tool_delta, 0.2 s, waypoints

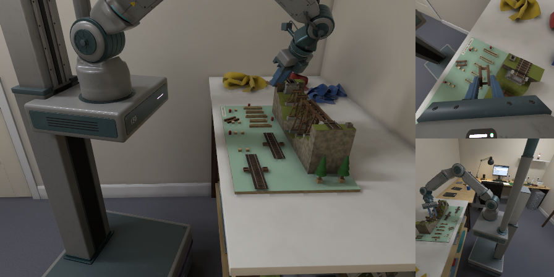R 227 281 923, -30 85 43, 82 0 57, 25. Base. Camera 440, 0 47 88, 100 0 0

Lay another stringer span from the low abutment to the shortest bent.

R466520479480500532494 B500500500
